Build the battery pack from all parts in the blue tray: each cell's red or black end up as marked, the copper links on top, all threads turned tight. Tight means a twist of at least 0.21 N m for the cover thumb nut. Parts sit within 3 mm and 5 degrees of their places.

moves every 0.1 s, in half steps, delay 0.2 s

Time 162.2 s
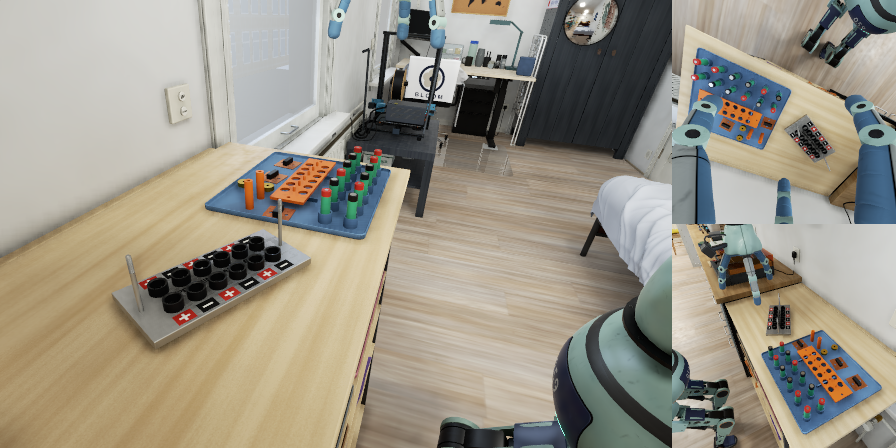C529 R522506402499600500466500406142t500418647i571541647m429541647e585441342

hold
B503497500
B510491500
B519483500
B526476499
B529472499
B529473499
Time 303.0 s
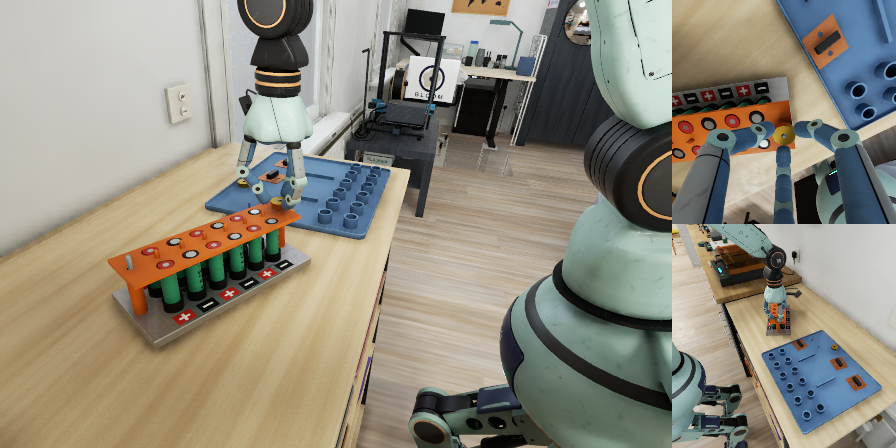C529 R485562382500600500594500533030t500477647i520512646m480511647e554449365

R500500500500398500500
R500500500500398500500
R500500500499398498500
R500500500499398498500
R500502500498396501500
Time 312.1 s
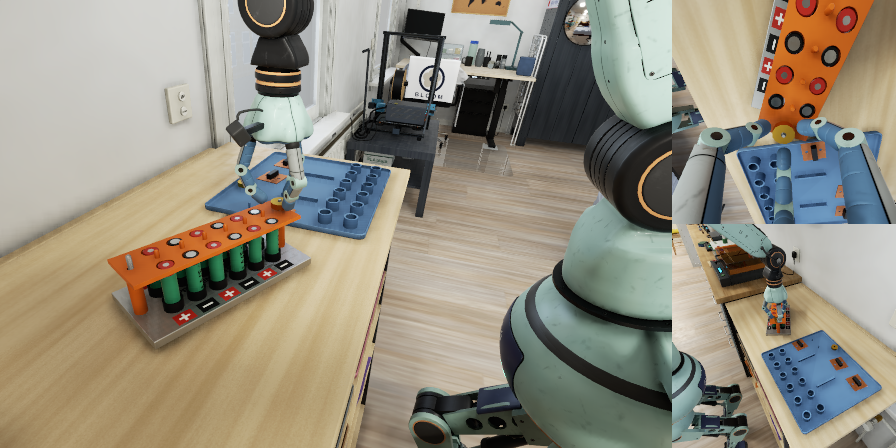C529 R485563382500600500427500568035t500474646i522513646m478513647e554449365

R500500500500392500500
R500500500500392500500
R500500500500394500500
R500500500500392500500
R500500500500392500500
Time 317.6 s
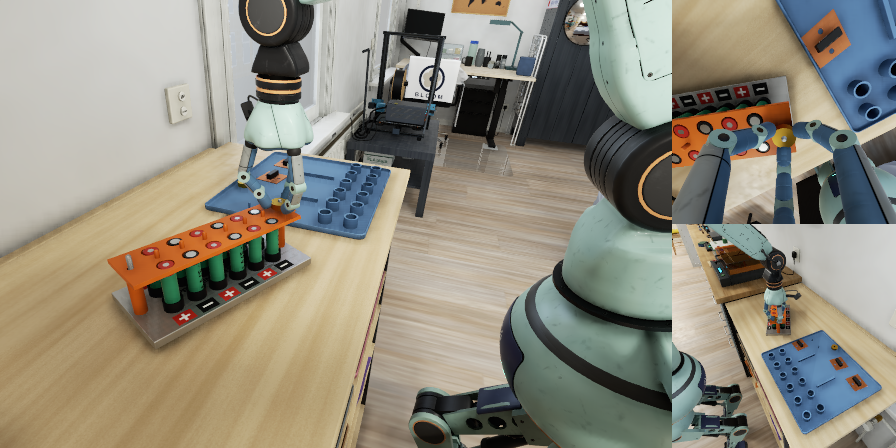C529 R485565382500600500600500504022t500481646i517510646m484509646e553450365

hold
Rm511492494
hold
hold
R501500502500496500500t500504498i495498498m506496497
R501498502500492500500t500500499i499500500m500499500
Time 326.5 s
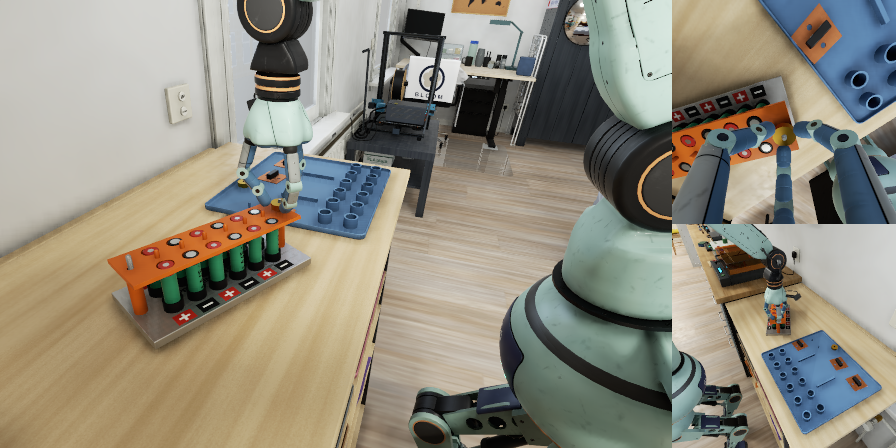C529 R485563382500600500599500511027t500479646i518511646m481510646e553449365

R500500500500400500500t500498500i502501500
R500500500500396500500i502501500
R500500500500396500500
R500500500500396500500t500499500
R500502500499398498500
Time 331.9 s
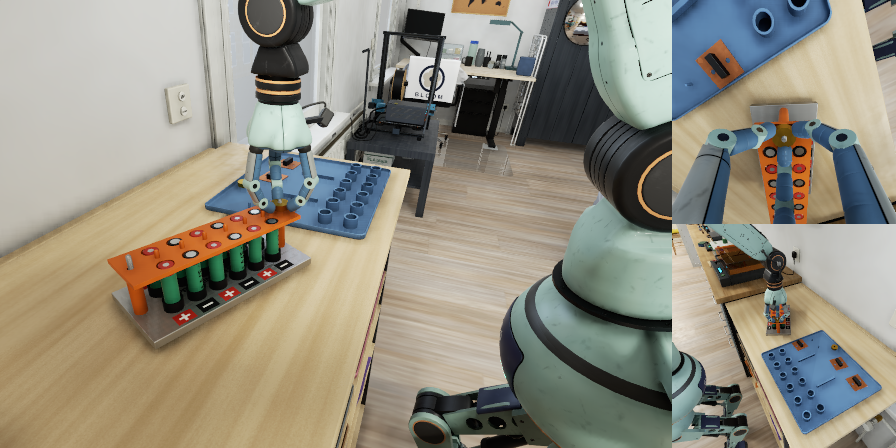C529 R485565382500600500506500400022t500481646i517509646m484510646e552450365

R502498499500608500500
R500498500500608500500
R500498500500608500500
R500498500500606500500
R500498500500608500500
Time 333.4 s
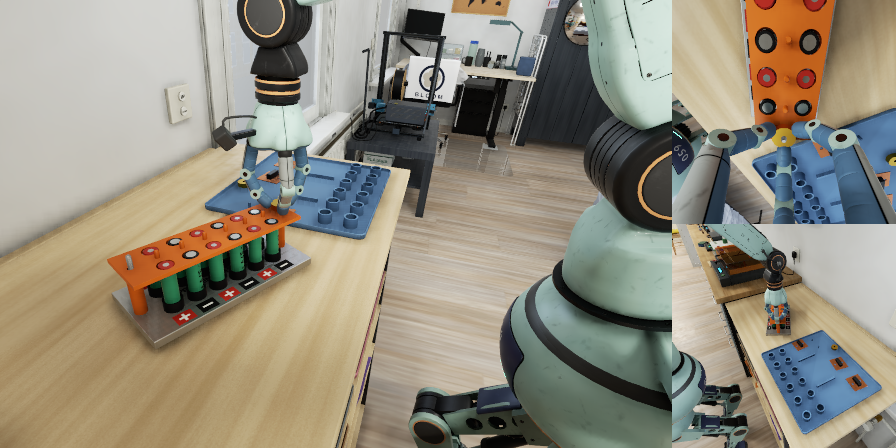C529 R485565382500600500486500599022t500481646i517509646m484509646e552450365

R500498500500608500500
R500498500500604500500
R500498500500584500500i484496492m512488492
R500498500500562500500
R500498500500534500500i483498492m511486492
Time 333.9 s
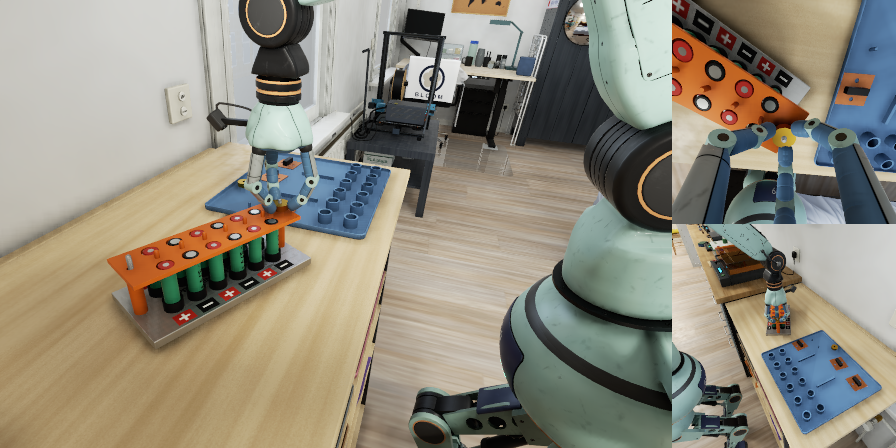C529 R485565382500600500574500567022t500481646i518507646m485511646e552450365

hold
Ri482498492m510485492
hold
Ri482499492m509484492
hold
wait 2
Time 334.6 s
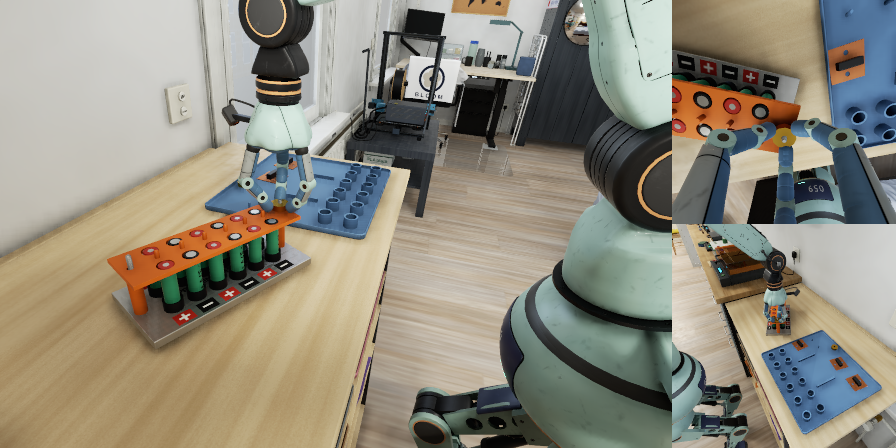C529 R485565382500600500586500551022t500481646i518507646m485511646e552450365

Ri481500492m509483492
hold
R500496500
hold
R500498500500510500500t500518491i474495486m518480485
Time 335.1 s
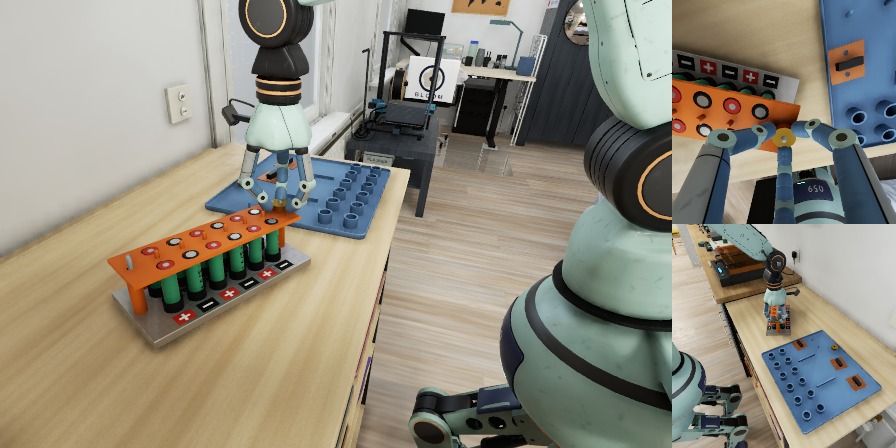C529 R485565382500600500586500551022t500481646i517508646m484510646e552450365

R500498500500526500500t500523487i469491480m524477479
R500498500500542500500i468490480
R500500500500552500500
R500500500502558499500m524477479
R500500500502558499500
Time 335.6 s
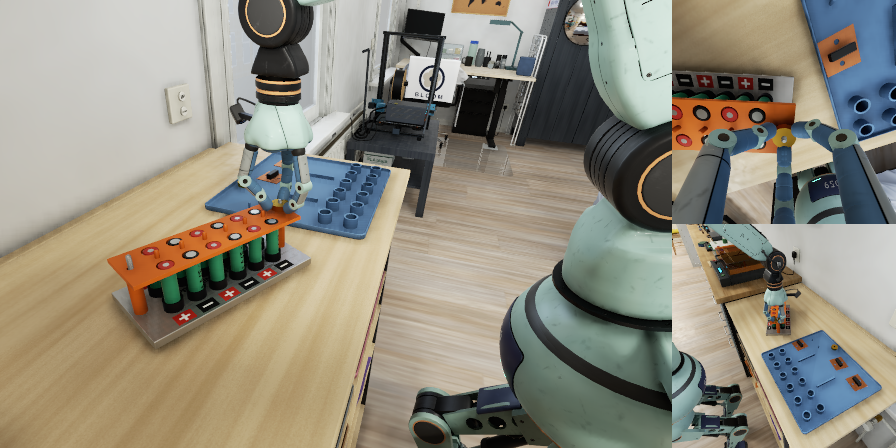C529 R485565382500600499597500526021t500482645i517509645m484509645e552450365

R500500500500544500500
Rt500523487i467491479m524476479
R500500500500506500500
Ri467493480m523473479
hold
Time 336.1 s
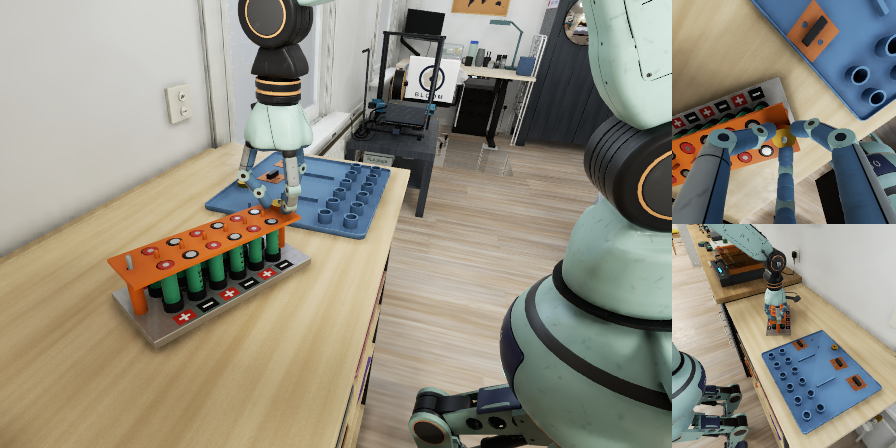C529 R485565382500600500600500497021t500482645i517507645m485511645e552450365

R500498500500496500500t500512494i484494492m515487491
R500498500500484500500t500501500i500499500m501500500
R500498500500478500500t500498500i502501500m498501500
R500498500500480500500t500496500i503502500m496502500
R500494500500478500500
R500486500500470500500
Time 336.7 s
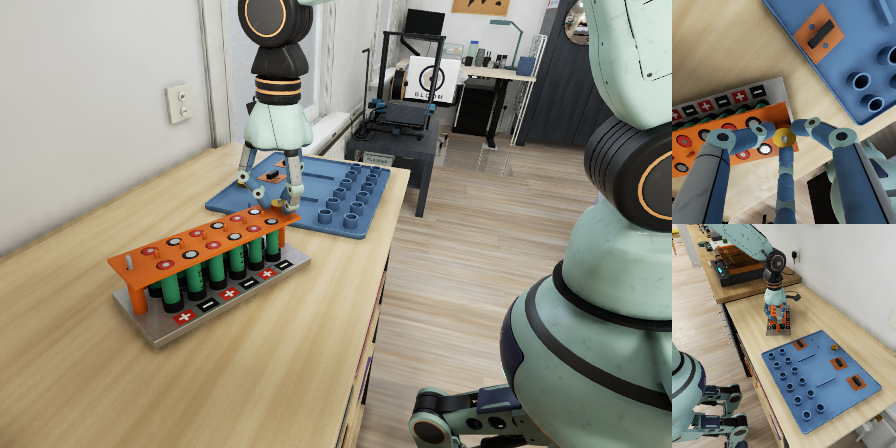C529 R485565382500600500600500509026t500479646i520508646m483513646e552450365

R500484500500474500500t500499500i501502500m498500500
R500492500500488500500t500498500i501503500m497500500
R500498500500496500500t500498501i501503501
Rm498499501
Ri501502501
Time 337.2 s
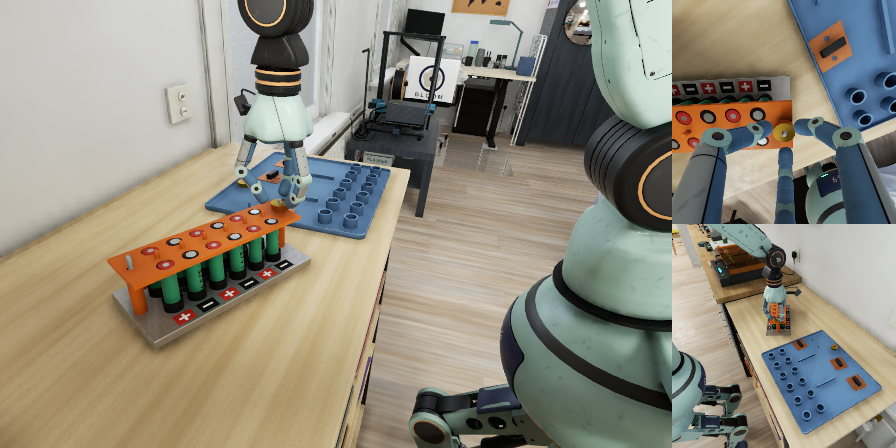C529 R485562382500600500596500527033t500475646i521511646m479514646e554449365

hold
hold
R502502499
hold
R500502500
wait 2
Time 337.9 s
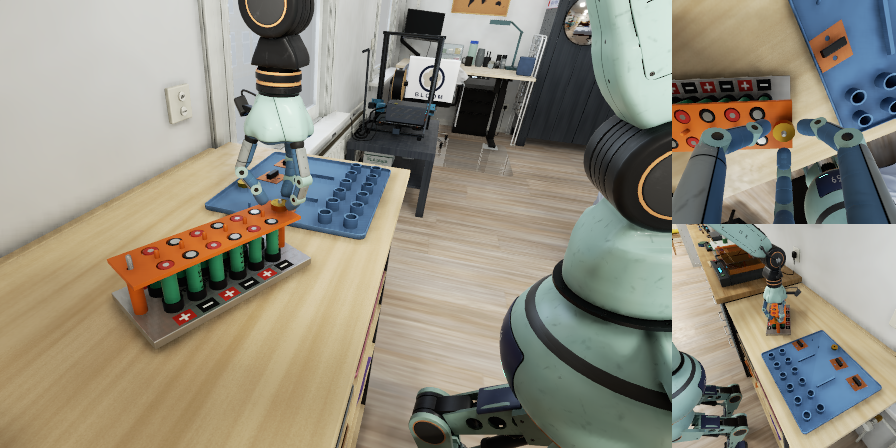C529 R485563382500600500596500527035t500475647i522513647m478513647e554449365

R500500500500478500500t500498500i501501500m499501500
R500500500500452500500
R500500500500426500500t500499500
R500500500500406500500
R500500500500396500500
R500500500500394500500
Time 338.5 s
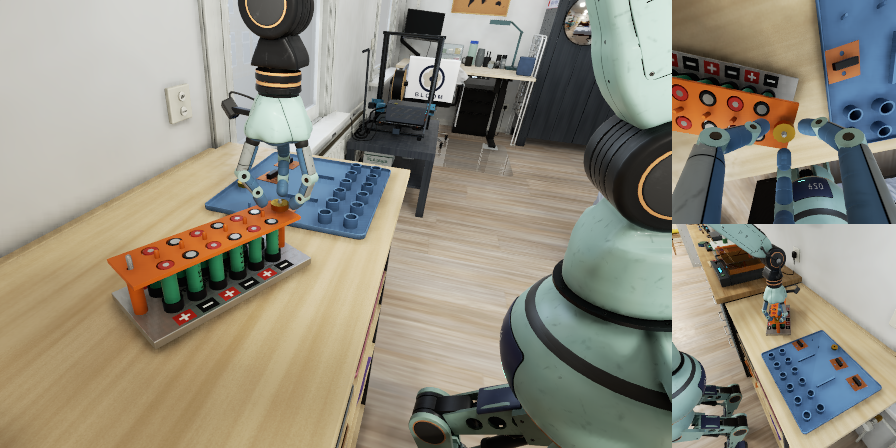C529 R485563382500600500576500565037t500473647i523514647m477513647e554449365

R500500500499394498500
R500500500499392498500
R500500500498394501500
R500500500498392501500
R500500500500394500500
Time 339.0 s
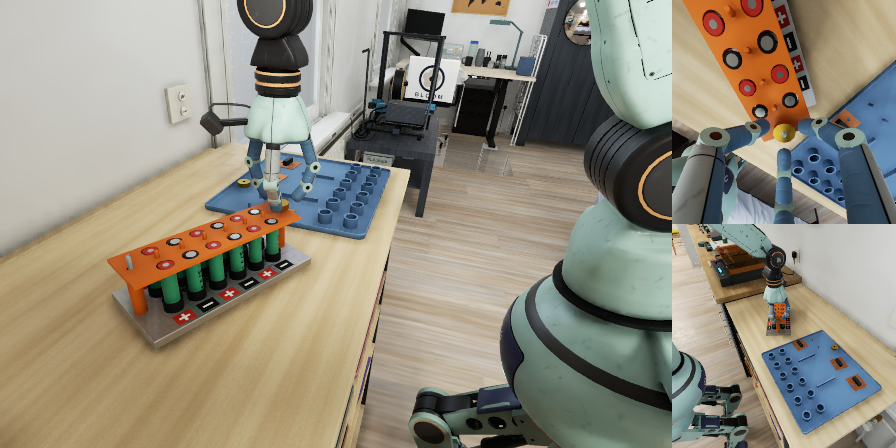C529 R485563382500600500486500599038t500473647i523514647m477514647e554449365

R500500500500394500500
R500500500500392500500
R500500500500394500500
R500500500500394500500
R500500500500394500500
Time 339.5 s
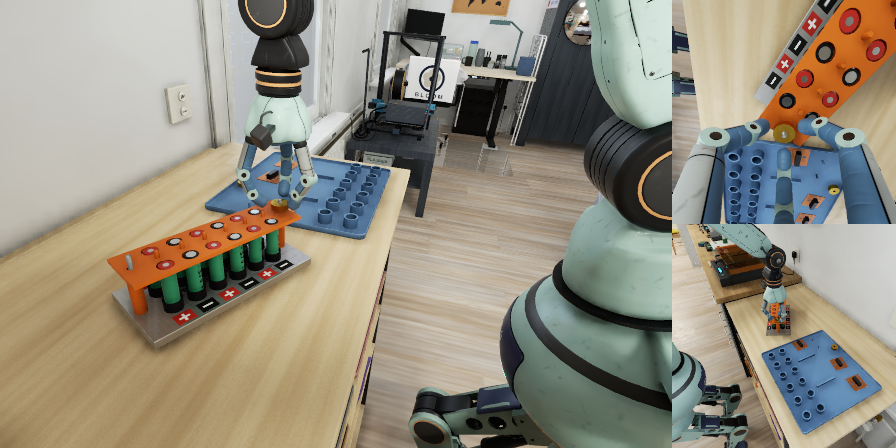C529 R485563382500600500409500541038t500473647i523514647m477514647e554449365

R500500500500394500500
R500500500500394500500
R500500500500394500500
R499498503500400500500
R496486508500436500500
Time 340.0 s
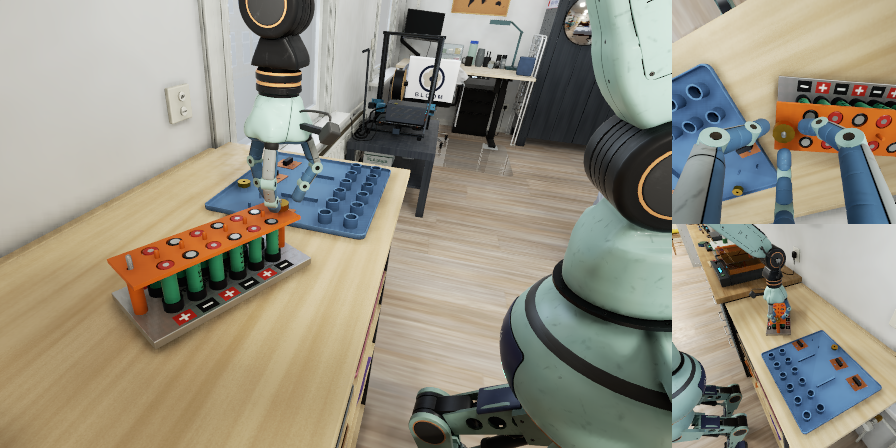C529 R485563381499600500417499444038t500473647i523514647m477514647e554449365

R493474517500470500500
R479478547500476500500
R465492574500470500500
R457504588500468500500
R459512587502466499500
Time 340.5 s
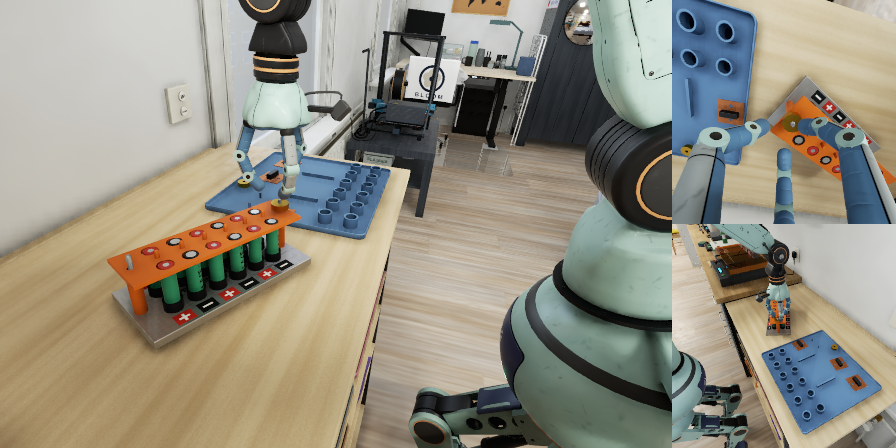C529 R482558389499600500454499411038t500473647i523514647m477514647e551451368

R461516586502466499500
R459518587500466500500
R459520587501466502500
R461524586501466502500
R462524584503466501500
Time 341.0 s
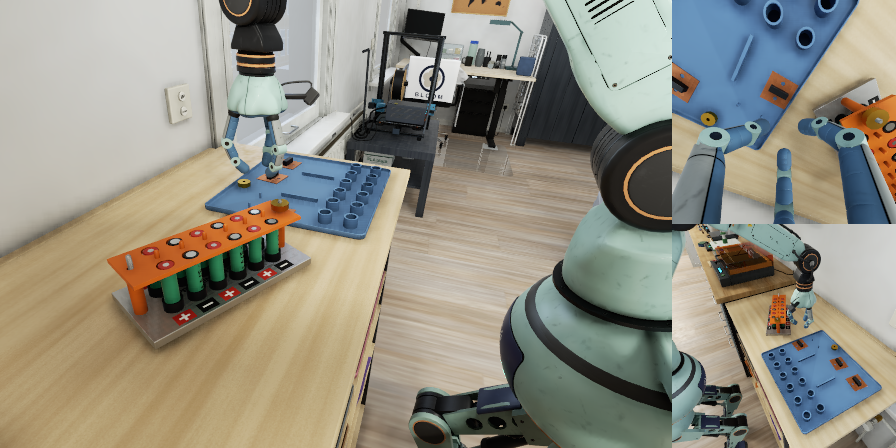C529 R469563416500600499488499401038t500473647i523514647m477514647e539462379

R460528584503466501500
R460534583500466500500
R465540574500468500500
R476544550501476502500
R489542525503486501500
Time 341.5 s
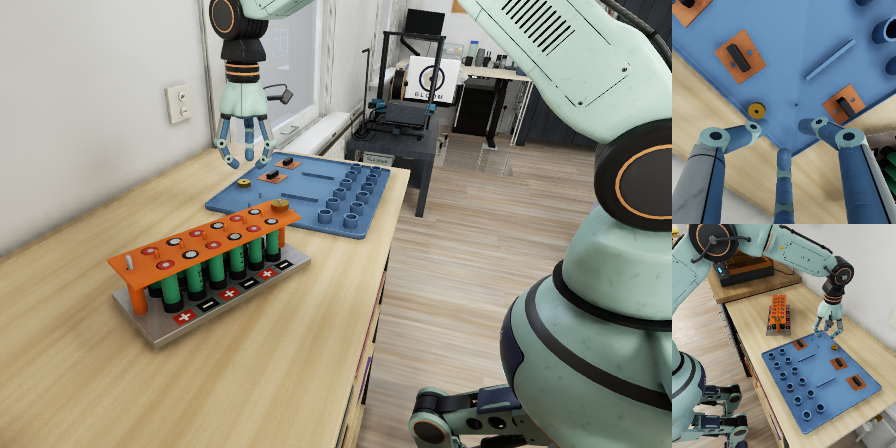C529 R459571438501600499519499402038t500473647i523514647m477514647e528481393

R496528508503494501500
R498514501
hold
hold
R500500500
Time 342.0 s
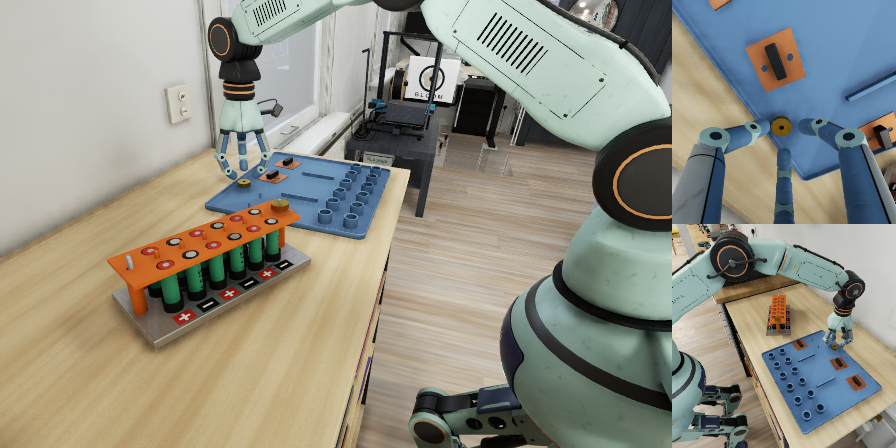C529 R458578442500600500526500403038t500473647i523514647m477514647e526486395

hold
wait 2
R500512500
R500524500
R501528502
R501524502
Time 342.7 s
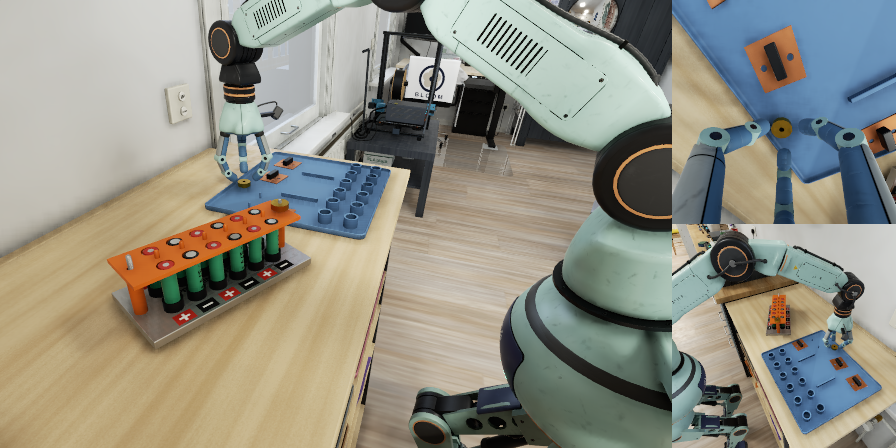C529 R458580442500600500526500403038t500473647i523514647m477514647e525487396

R500516500
R500508500
hold
Rm499500500
hold
hold
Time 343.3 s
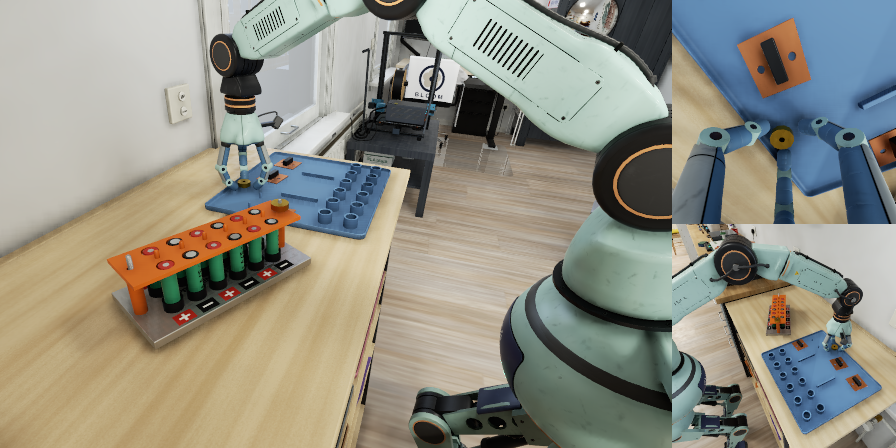C529 R458584442500600500526500403038t500473647i523514647m477514647e524489396

Rt500505500i495497500m504497500
hold
Rt500505500i495497500m505497500
Rt500505500i495497500m505497500
Rt500505500i495497500m505497500
Rt500500499i495497500m500500499
Rt500503499i498498499m503498499
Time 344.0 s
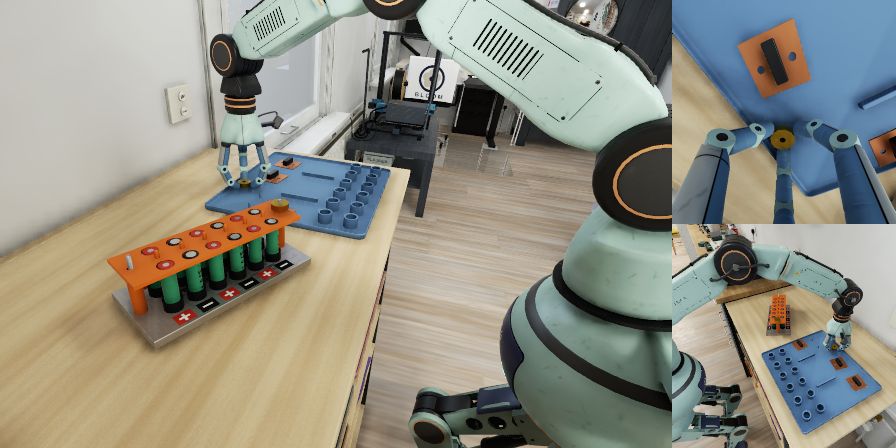C529 R458584442500600500526500403025t500479647i517510647m481511647e524489396

R500502500t500507497i494496496m508496496
Rt500510496i491494494m512493494
Rt500507497i492495496m510494496
R499490498500498500500
R499472496
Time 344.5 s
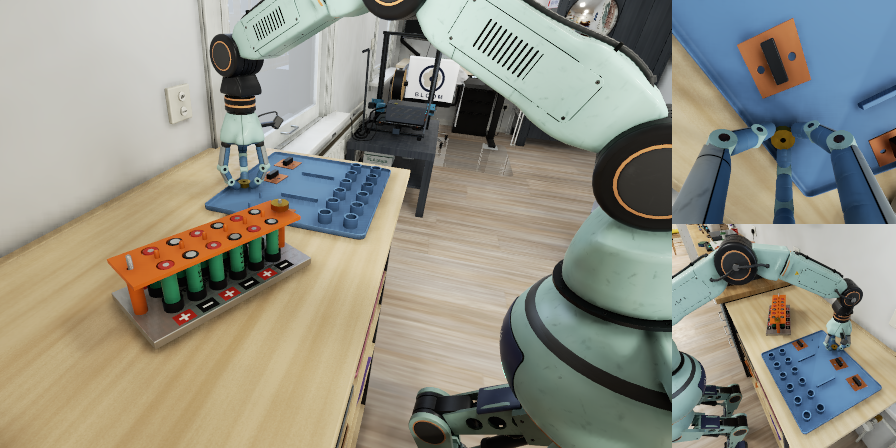C529 R458584442500600500526500403022t500481646i515509646m482510646e524489396

R498456475500490500500
R495450441500478500500
R493452414500472500500
R492460404500470500500
R492466404500470500500
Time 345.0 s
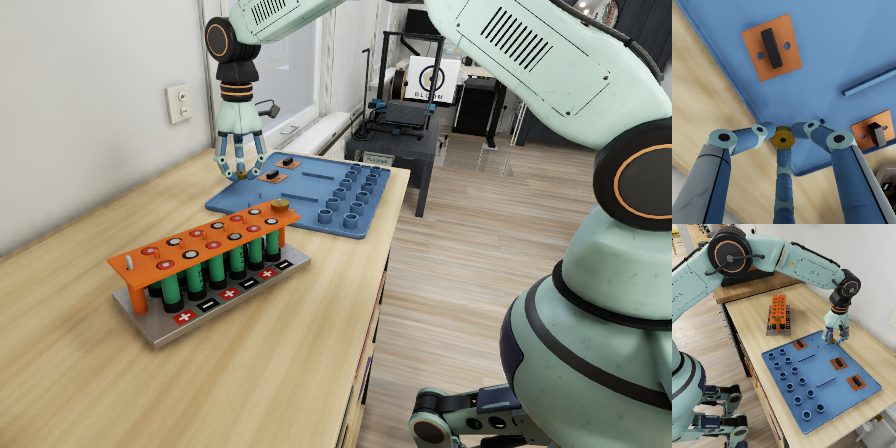C529 R457575433500600500537500407022t500480647i515509647m482510647e527480389

R492470404497470499500
R491470402497470499500t500508497i491495496m510493495
R491472402500470500500
R491474400500470500500
R491474402497470499500
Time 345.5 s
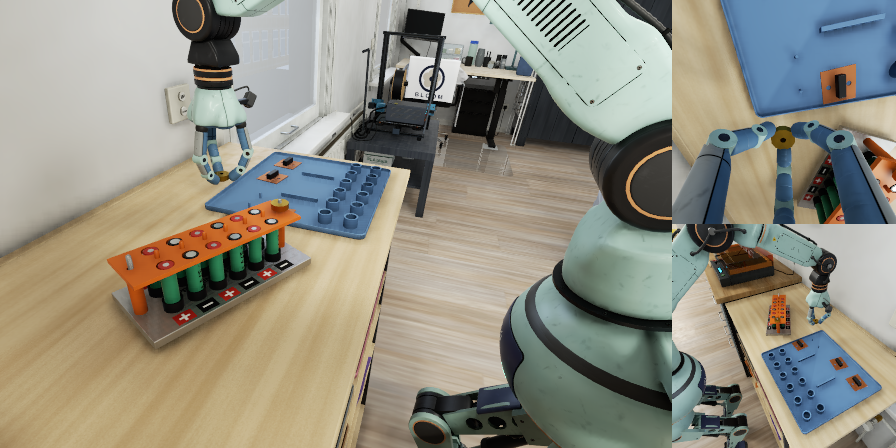C529 R454566406500600500562500421022t500480647i515509646m482510647e530469376

R493474401497470499500i491494495m511493494
R493476399500470500500t500509496i490494495m512493494
R491478400500470500500
R491478400498470501500
R491480402498470501500
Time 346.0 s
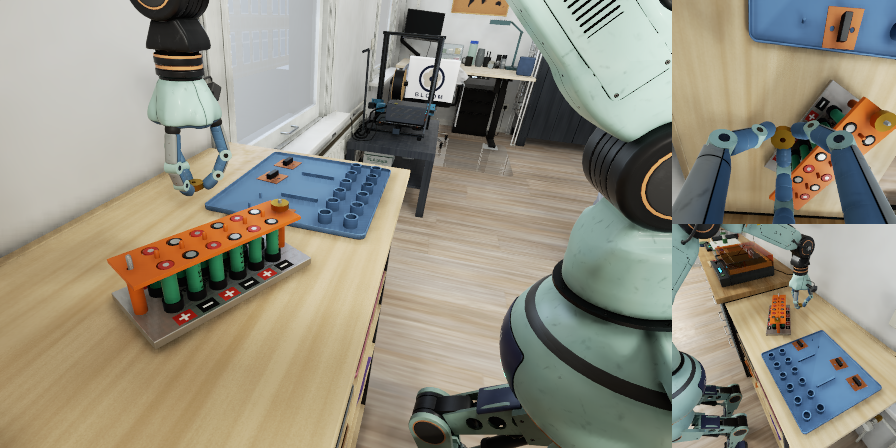C529 R452559378500600501581500442022t500480647i515509646m482510647e532464364

R491482402500470500500
R491486400500470500500
R493490399497472499500
R494502416497476499500
R494520443500482500500
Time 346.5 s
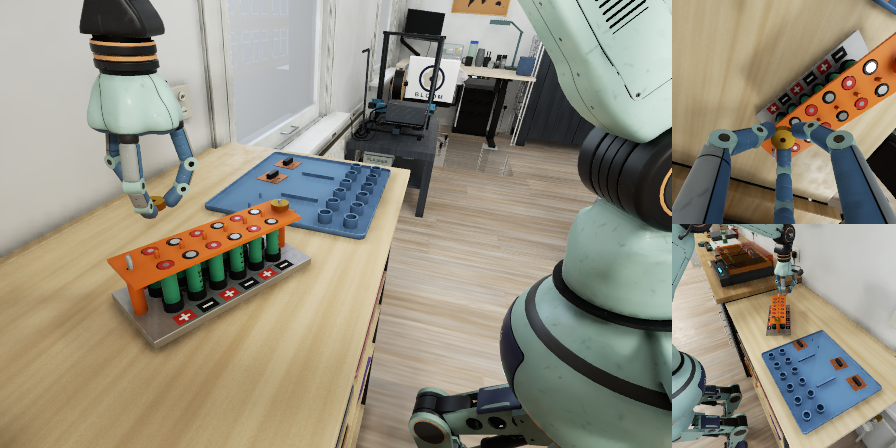C529 R449554351500600501595500468022t500481647i515509646m482510647e531464354

R495526472500490500500
R499520492498496501500
R500510500
hold
hold
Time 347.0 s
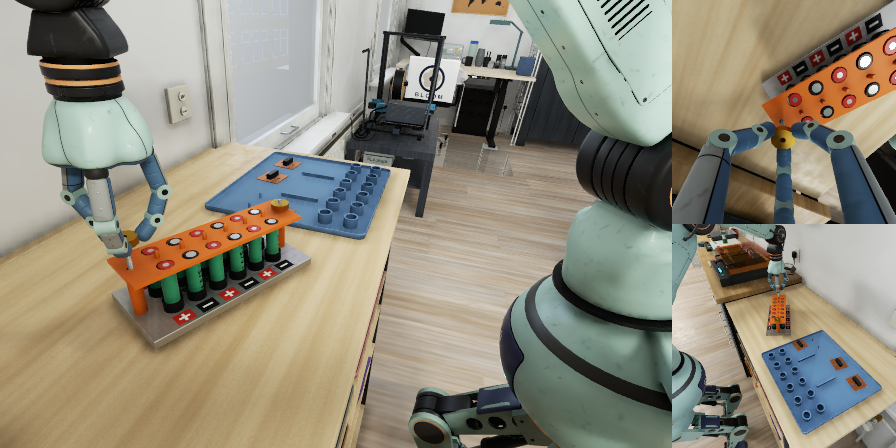C529 R448559340500600500598500479022t500481647i515509646m482510647e529466351

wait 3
R500506500
R498510501
R498512501
R498514501
R500514500
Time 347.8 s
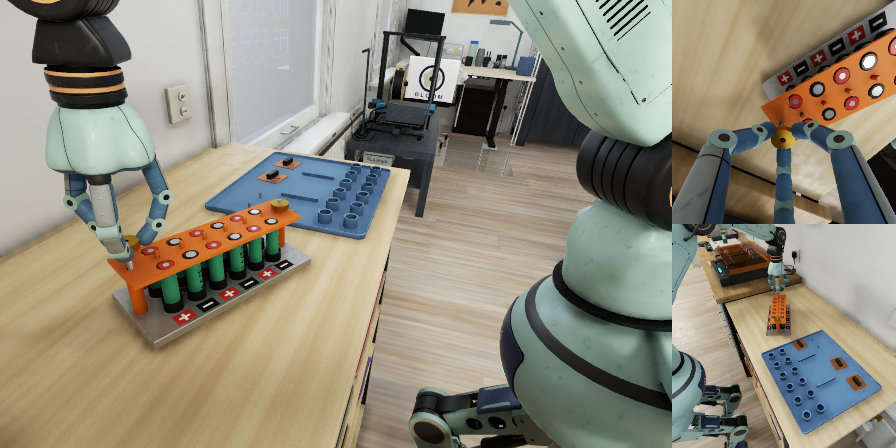C529 R448560340500600500598500479022t500481647i515509646m482510647e528467351

R500514500
R500514500
R500512500
hold
hold
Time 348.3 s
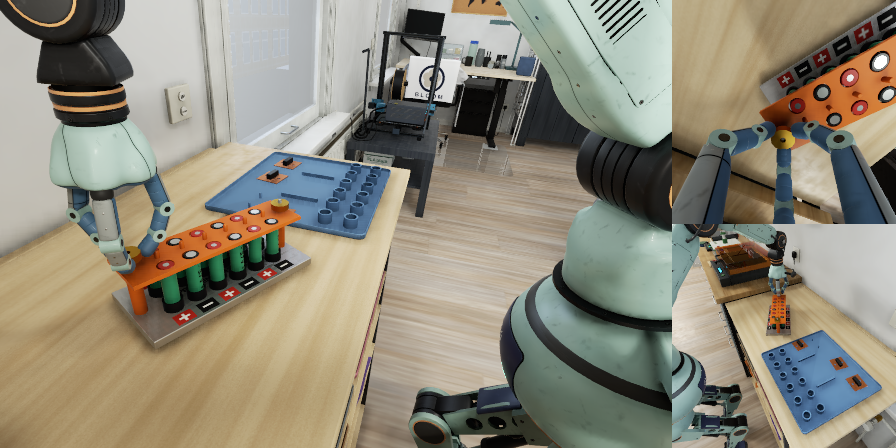C529 R448564340500600500598500479022t500481646i515509646m482510647e527468351

hold
R500500500500516500500t500512495i486492493m515490492
R499500498500536500500t500513494i485491492m516489491
R499500498500564500500
R499500498500588500500t500511495i487493493m513490493
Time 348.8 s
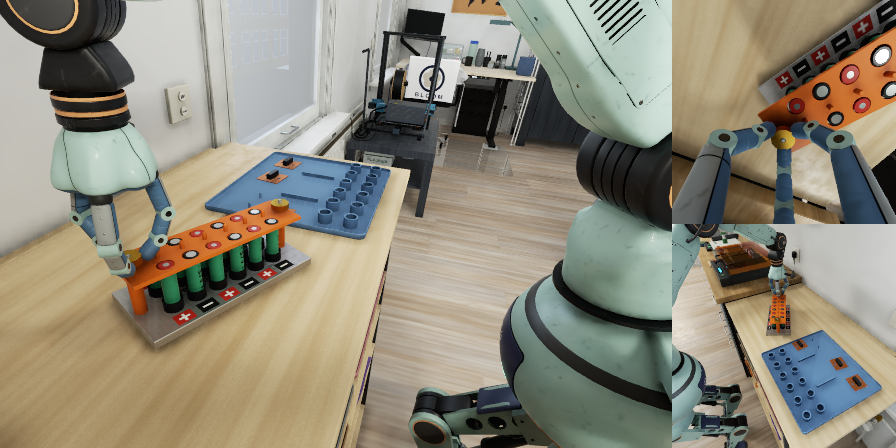C529 R448564340500600500594500466022t500481646i515509646m483510646e527468351

R499498498500598500500t500510496i488493494
R499498498500600500500t500511495i486492492m514490492
R498500501500602500500t500513494i484492491m515489491
R498500501500602500500t500514494i483492491m516488491
R498500501502602499500
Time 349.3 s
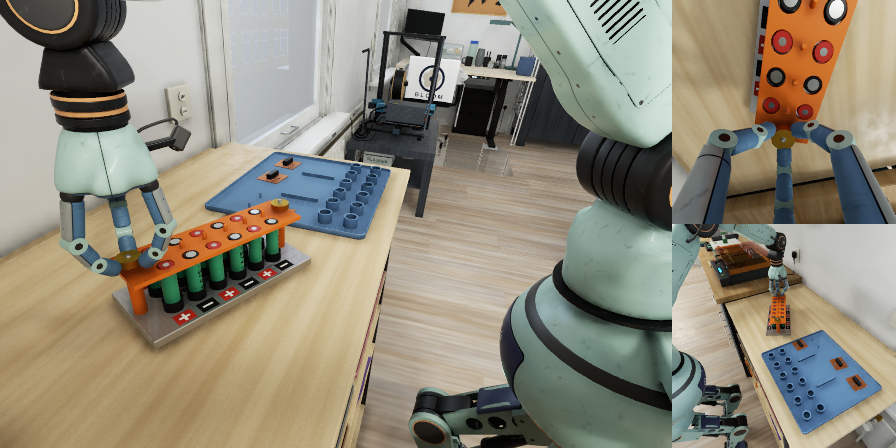C529 R448565340500600499532500405022t500481646i515509646m483510646e527468350

R498500501502602499500
R498498501501602502500
R498498501501602502500
R498500501500602500500
R499500503500602500500
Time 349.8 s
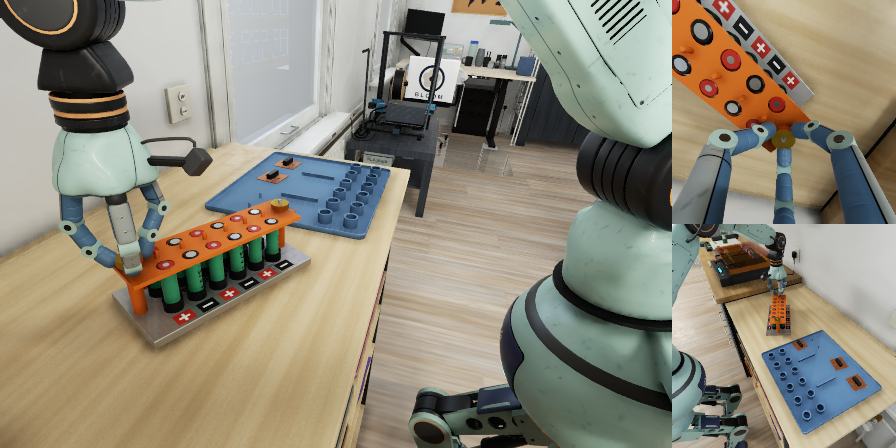C529 R448565340500600500440500420021t500481646i515509646m483510646e527468350

R499500503500600500500
R499500503500602500500
R499498503500602500500
R501500502500602500500t500512494i484491491m515489491
R501500504500602500500
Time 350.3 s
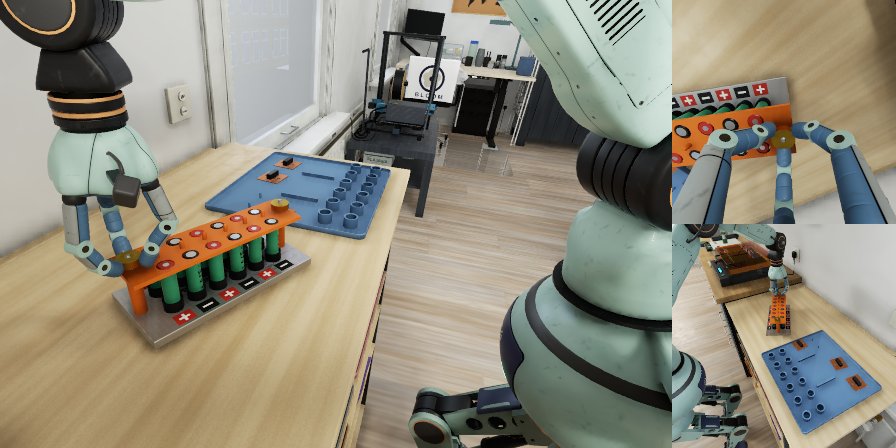C529 R447565339500600500400500503021t500481646i515509646m483510646e527468350

R501498504500602500500
R501500502502602499500
R503500501502602499500
R503498501501602502500
R503500501501602502500
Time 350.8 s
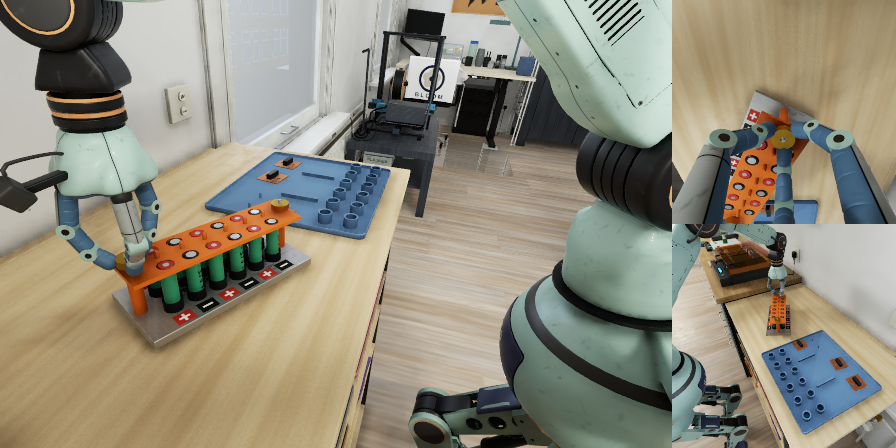C529 R447565340500600500445500584021t500481646i516509646m483510646e527468350

R503500501500602500500
R503498501500604500500
R503498501500602500500
R502500499500600500500
R502500499500600500500
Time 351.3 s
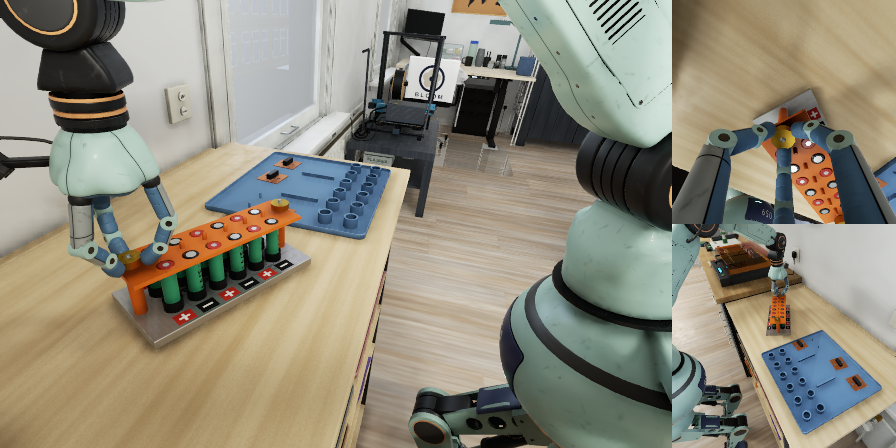C529 R447565340499600500539500592021t500481646i515508646m483510646e527468350

R502498499500598500500
R502498499500582500500
R502500499500558500500
R499500498500532500500
R499498498
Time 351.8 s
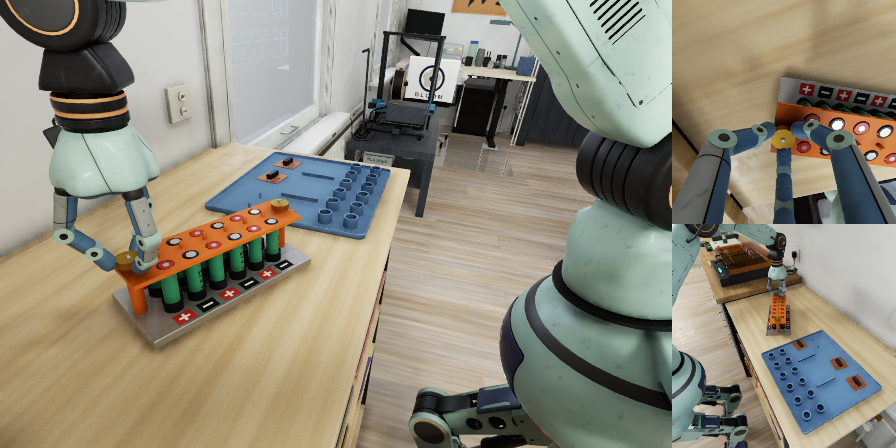C529 R448565340500600500593500537021t500481646i515508646m483510646e527468350

hold
R499500498500500500500
hold
Rt500510496i487494493m511491494
R500498500500496500500t500503499i495498498m504497498
R500498500500490500500t500499500i501500500m499501500
R501492497500480500500t500497500i503501500m498501500
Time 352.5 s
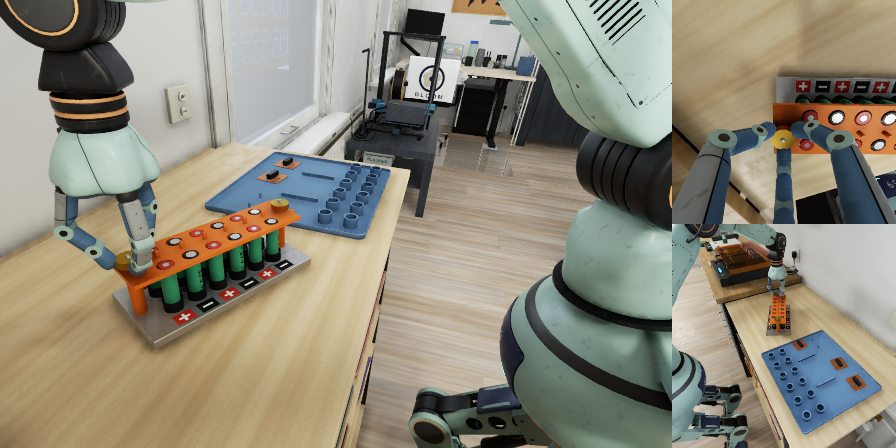C529 R447565340500600500594500533022t500480647i516509647m483510646e527468350

R501486497500464500500t500495500i504502500m496502500
R500488500500440500500t500495500i506503500m496502500
R498496501500418500500t500497500m497502500
R498500501500408500500i502502500
R500500500499406498500
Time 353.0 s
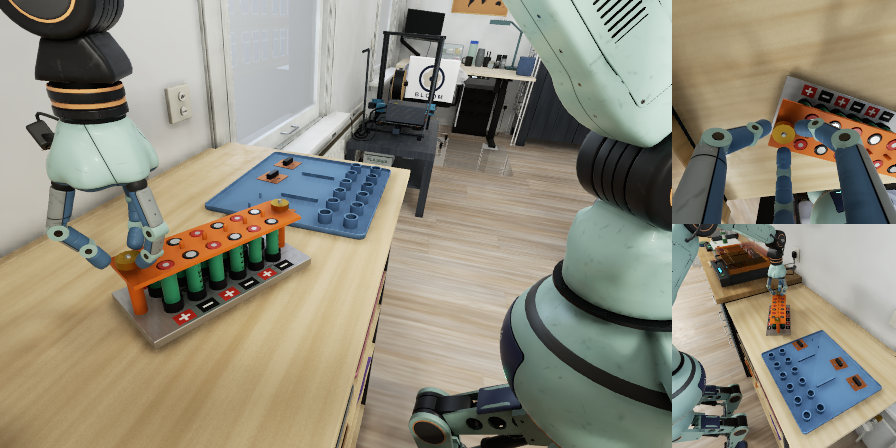C529 R448563340500600500570500571035t500474647i522512647m478512647e528467350

R502500499499408498500
R500502500500408500500
R500500500500406500500
R500500500500404500500
R500500500500406500500
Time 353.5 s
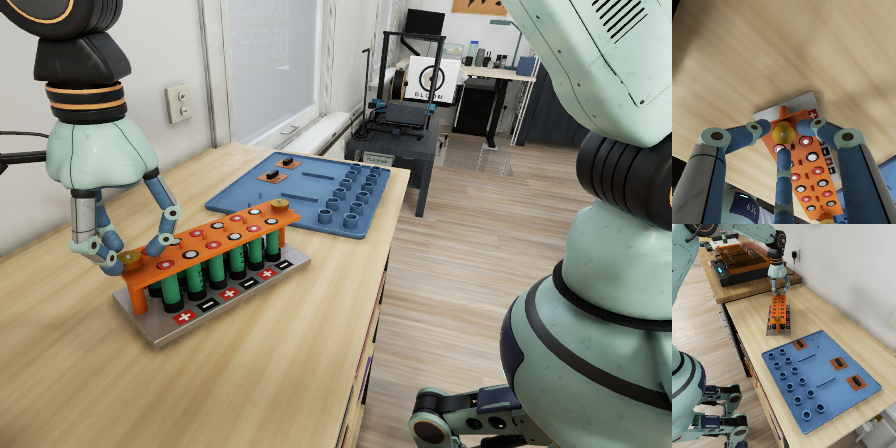C529 R448563340500600500480500598035t500474647i522513647m478513647e528467350

R500500500500408500500
R500500500499406498500
R500500500499410498500
R500500500500424500500
R500500500500442500500
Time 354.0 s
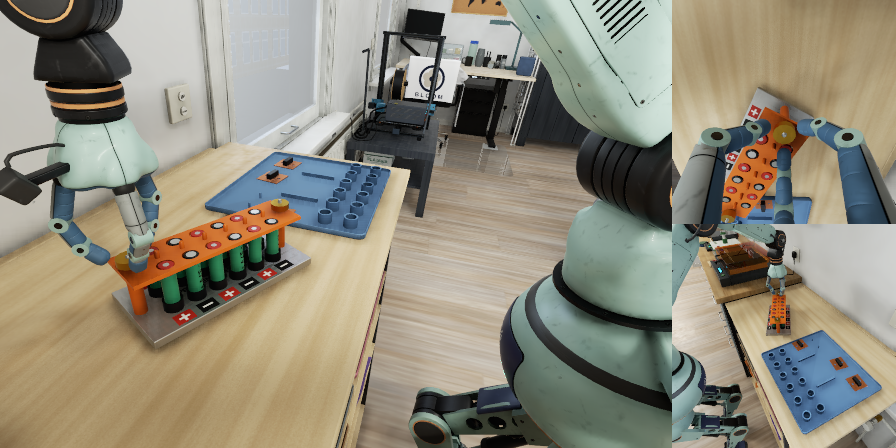C529 R448563340500600500416500554035t500474647i522513647m478513647e528467350

R500500500500468500500
R500500500500490500500
hold
hold
R500500500500468500500
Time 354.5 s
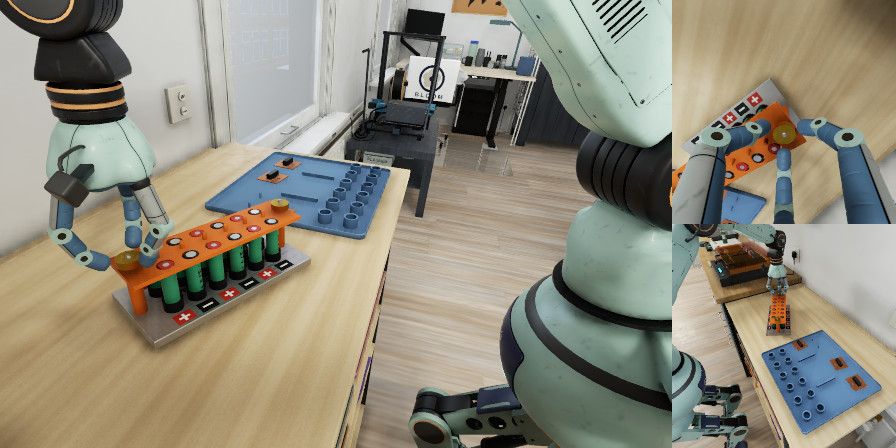C529 R448563340500600500404500529035t500474647i522513647m478513647e528467350

R500500500500432500500
R500500500500408500500
R500500500499396498500
R500500500499392498500
R498500501500392500500
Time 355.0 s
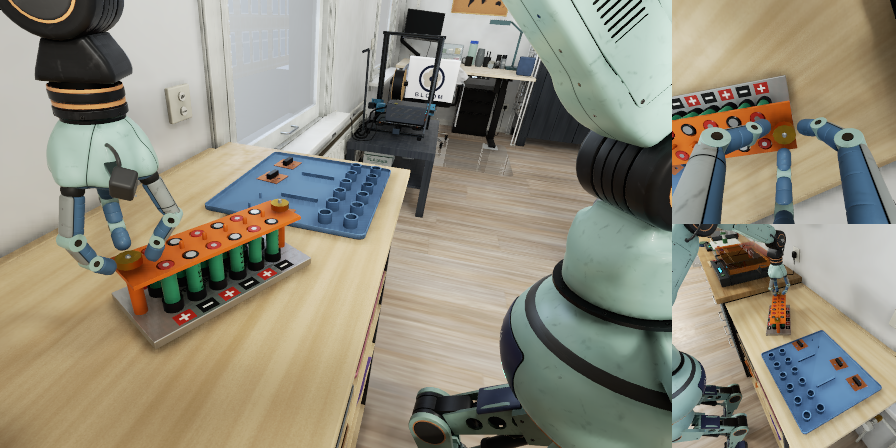C529 R448563340500600500410500457035t500474647i522513647m478513647e528467350

R500500500500392500500
R500500500500392500500
R500500500500392500500
R500500500500392500500
R500500500500392500500
